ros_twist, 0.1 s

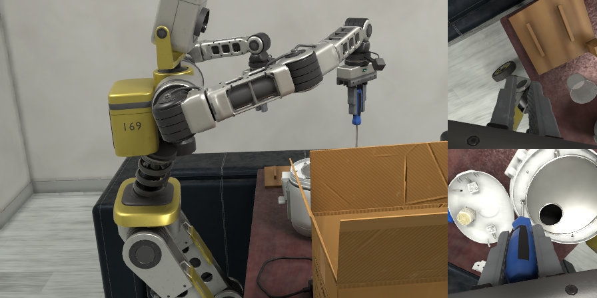R 514 25 325, 0 0 -100, -77 -64 0, 24. L 290 391 243, -1 0 -100, 69 -73 0, 15. Base. Camera 128 -1618 817, 1 94 -33, 100 -4 -7

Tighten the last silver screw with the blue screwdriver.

right_twist: {linear: {x: -0.005, y: 0.004, z: -0.005}, angular: {x: -0.01, y: -0.04, z: -0.81}}
right_gripper: {position: 0.000}
left_twist: {linear: {x: 0.000, y: 0.000, z: 0.000}, angular: {x: 0.00, y: 0.00, z: 0.00}}
left_gripper: {position: 0.015}
cmd_vel: {linear: {x: 0.000, y: 0.000}, angular: {z: 0.00}}
